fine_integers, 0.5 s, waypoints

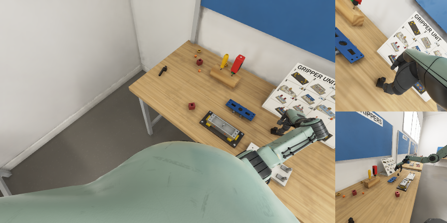R 618 -492 82, 4 -4 -100, 97 -25 5, 35, tips 20 21 149, 20 98 150, 7 53 89, -13 48 79. Base. Camera 95 15 887, 49 12 -86, 24 -97 0
61754,-49230,8232,24418,18852,119,3469,1989,2136,14865,1977,9756,15007,740,5274,8929,-1334,4821,7940,0,0,0

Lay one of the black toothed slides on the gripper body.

61944,-49996,8214,23511,19914,669,2543,1990,2568,14868,1989,8680,15001,788,5276,8887,-1335,4813,7940,-8,1,-4
